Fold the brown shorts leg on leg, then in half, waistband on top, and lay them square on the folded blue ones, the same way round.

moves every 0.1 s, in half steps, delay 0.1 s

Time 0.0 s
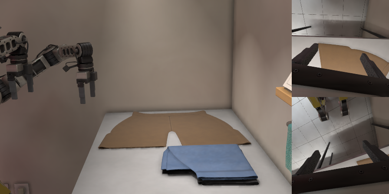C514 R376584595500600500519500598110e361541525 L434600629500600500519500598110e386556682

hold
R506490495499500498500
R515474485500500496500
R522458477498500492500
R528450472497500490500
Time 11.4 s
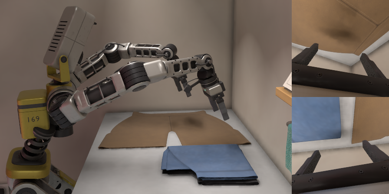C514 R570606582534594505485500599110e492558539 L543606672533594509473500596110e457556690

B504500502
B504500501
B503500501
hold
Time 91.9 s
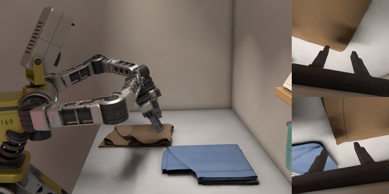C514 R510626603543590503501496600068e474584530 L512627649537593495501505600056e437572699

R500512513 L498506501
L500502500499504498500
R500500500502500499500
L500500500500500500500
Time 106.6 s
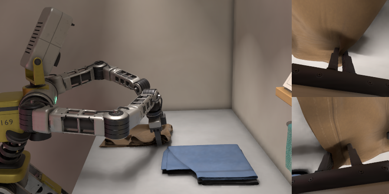C514 R510643611514597522501478597036e474596532 L513642648538592490506508599010e438579699

hold
hold
R501502502502500499531
R502502508
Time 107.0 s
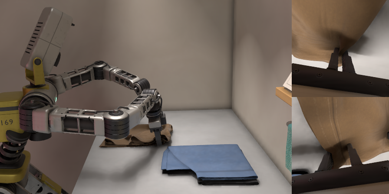C514 R510643611514596523500477597036e474596532 L513642648538592490506508599010e438579699

R500502513498500501500
R499508516494502501500
R500512513491502500500
R501514511489502501500 L502504499
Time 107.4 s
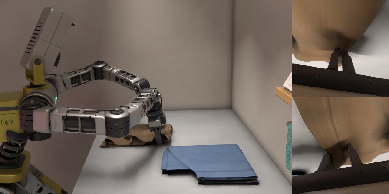C514 R510643614515597520501479598057e475596536 L512642648538592490506508600010e438579699

R503520496486502503500
hold
R503514492496502500500
R502512490
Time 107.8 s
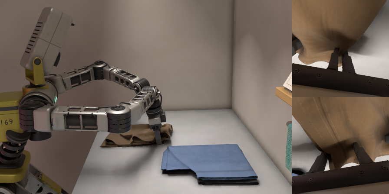C514 R510643615515598514502485599065e476595540 L513642648538592490506508600010e438579699

hold
hold
hold
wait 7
R501510493499500503490
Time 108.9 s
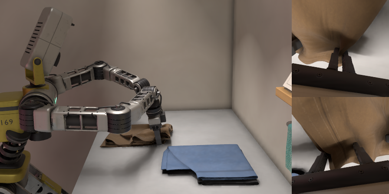C514 R510643614515598514502485599065e476595540 L513642648538592491506508600010e438579699

R502512490501500502490
R502508495504500500490
R501508493504500500500
R501508493504498500500
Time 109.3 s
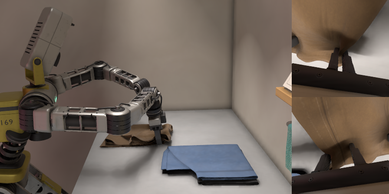C514 R510643613515598516502483599046e475595537 L513642648538592491506508600010e438579699

R501508493504498500500
R501510493504500500500
R501510493503500501503
hold
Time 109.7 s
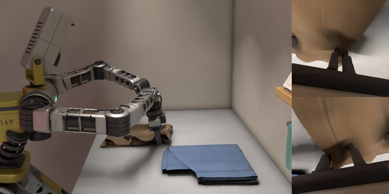C514 R510643613515597520501479598047e475596535 L513642648538592490506508599010e438579699

hold
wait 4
R501512493494502501500
R501514493492502502500
R501514493492502502500
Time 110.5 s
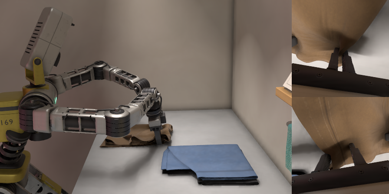C514 R510643613515597518501481598047e475596536 L513642648538592490506508599010e438579699

R501512493492500502500
hold
hold
R501510493498502501490
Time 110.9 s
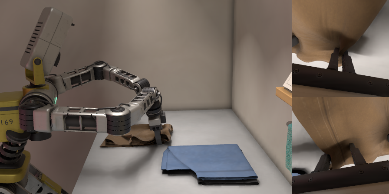C514 R510643613514598515501484599047e475595538 L513642648538592490506508599010e438579699

R501512493500502500500
hold
R501512497501500502500
hold
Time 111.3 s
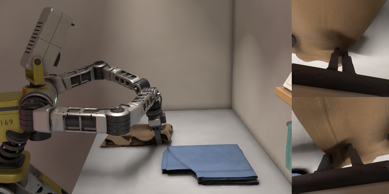C514 R510643612515598516502483599038e475596537 L513642648538592490506508600010e438579699

hold
R501512497500500500500
hold
R501512497500500500490
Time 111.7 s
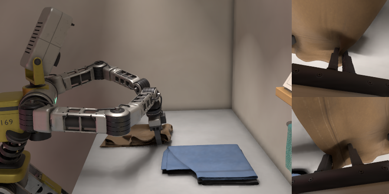C514 R510643612515597517502482598038e475596536 L513642648538592490506508600010e438579699

hold
R501512497503498501500
R500512496503498501500
R500512496503500501500
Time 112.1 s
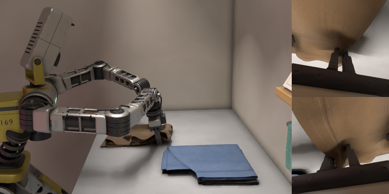C514 R510643613515597519501480598029e475596535 L513642648538592490506508599010e438579699

hold
R501512497
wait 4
R501512497500500500490
R501512497503500501500
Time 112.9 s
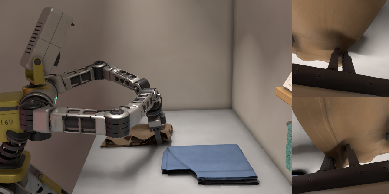C514 R510643613515597521501479598029e475597535 L513642648538592490506508599010e438579699

R501514497505500502500
R501512493503498501500
R501512493503498501500
hold
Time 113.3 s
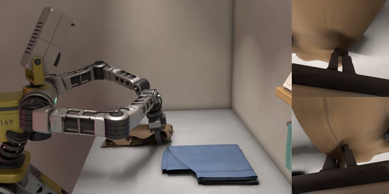C514 R510643613515596525500474597021e474598532 L513642647538592490506508599010e438579699

hold
R500512496498500501496
R502512495498500501509
hold
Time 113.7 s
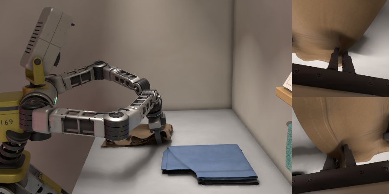C514 R510643613515595526500473596021e474598532 L513642647538592490506508599010e438579699

R502502499500500500500 L500502500500500500500
hold
hold
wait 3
R500504500498500501490
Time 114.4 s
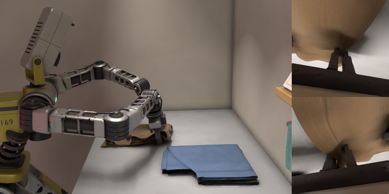C514 R510643613515595527500473596021e474598532 L513642647538592490506508599010e438579699

R500506500500500500490
R501510497502500499493
R500510496504500500493
R502512495503500501494
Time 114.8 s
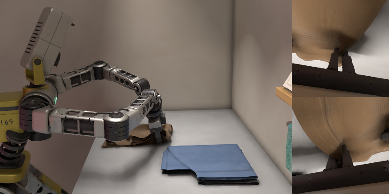C514 R510643613515595529500471596011e474599531 L512642647538592490507508599010e438579699

R502512495501500502494 L502504504
R502510495498500501495
R502510495498500501495 L502504504
R502512495496500502495
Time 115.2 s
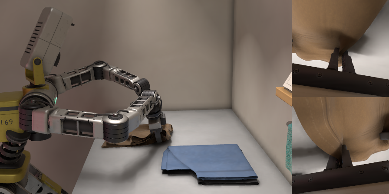C514 R510643613515594531499469595009e474599530 L513642647538592490507509599010e438579699

hold
hold
R500512496497502499500
hold
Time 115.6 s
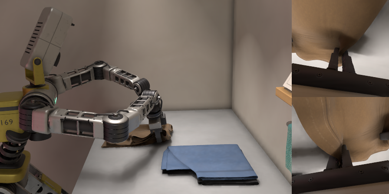C514 R510643613514594531499469595009e474599530 L513642647538592490507509599010e438579699

hold
hold
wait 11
R501504493493500499500 L499496507
R498496492489500497500 L498490510501500497500
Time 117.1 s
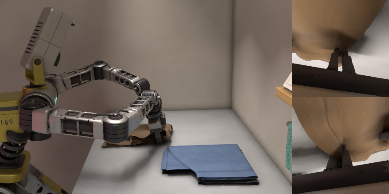C514 R510642613515594530499470595009e474598530 L512641647538592490507509599010e438579699

R497488490488502495500 L495482512
R496482488487502493500 L494478510503498496500
R494476489486502491500 L493474508503498496500
R494472492486504491500 L493472508503500496500
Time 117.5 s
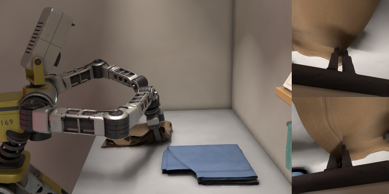C514 R509639612520595522499477597009e474595532 L511637648540591490507508599010e436577701

R494472492486504491500 L492470511503500496500
R494474489486502491500 L493474508501500497500
R494478489487502493500 L495478507501498497500
R497482490490504494500 L496480509
